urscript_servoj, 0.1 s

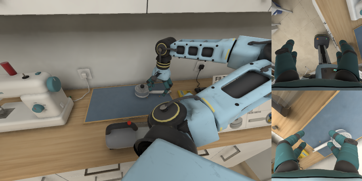R joints 60 147 -65 126 -66 80 170, 172 -527 172, 1 -1 -100, 99 -14 1, 61, tips 18 -39 131, 19 38 131, -19 39 131, -19 -39 131. L joints 138 5 -128 34 -38 115 -67, 516 147 431, 0 0 -100, 0 -100 0, 112, tips 19 66 131, 19 -66 131, -19 -66 131, -19 66 131. Torso joints 722. Base. Head -64 40. Camera 87 -78 532, 34 -69 -64, -90 -44 0
servoj([1.0392, 2.5678, -1.1406, 2.1950, -1.1480, 1.3964, 2.9731]) # right
rq_move(115) # right
set_thumb([0.018, -0.039, 0.131]) # right
set_index([0.019, 0.038, 0.131]) # right
set_middle([-0.019, 0.039, 0.131]) # right
set_ring([-0.019, -0.039, 0.131]) # right
servoj([2.4138, 0.0882, -2.2367, 0.5872, -0.6692, 2.0066, -1.1618]) # left
rq_move(0) # left
set_thumb([0.019, 0.066, 0.131]) # left
set_index([0.019, -0.066, 0.131]) # left
set_middle([-0.019, -0.066, 0.131]) # left
set_ring([-0.019, 0.066, 0.131]) # left
set_torso([0.722])
set_base([0.000, 0.000, 0.0000])
set_head([-1.1171, 0.6955])

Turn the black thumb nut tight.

servoj([1.0649, 2.5610, -1.1415, 2.1950, -1.1589, 1.4295, 2.9804]) # right
set_index([0.019, 0.039, 0.131]) # right
servoj([2.4195, 0.0965, -2.2364, 0.6042, -0.6690, 1.9991, -1.1568]) # left
set_base([0.000, 0.000, -0.0005])
set_head([-1.1149, 0.6950])
